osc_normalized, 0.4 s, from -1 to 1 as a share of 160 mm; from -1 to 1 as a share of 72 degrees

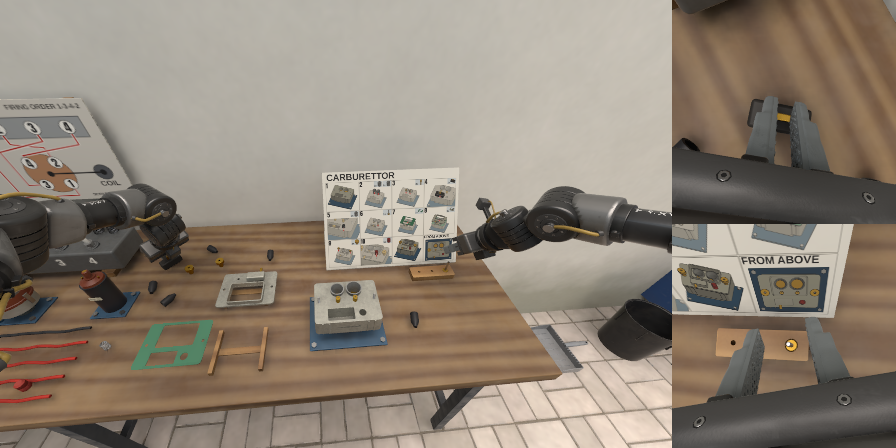R 688 -265 964, 53 25 -81, 42 -91 0, 38. L 625 604 896, 28 52 -81, 88 -47 0, 13. Base. Camera 135 10 1474, 77 9 -63, 12 -99 0

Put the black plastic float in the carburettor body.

[0.000, 0.000, 0.000, 0.000, 0.000, 0.000, 0.31, -0.002, -0.007, 0.137, 0.000, -0.002, -0.002, 1.00, 0.000, 0.000, 0.000]
